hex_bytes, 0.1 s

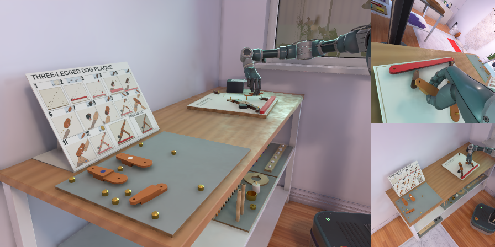R 383 308 1525, -1 100 -1, 21 -1 -98, 22, tips 15 28 124, 23 65 125, 6 66 125, -10 43 56, -22 42 51. Base. Camera 368, 0 31 95, 100 0 0

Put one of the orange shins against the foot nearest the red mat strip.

800800800800800800EC0800800800800800800800800800800800800800800800800800800
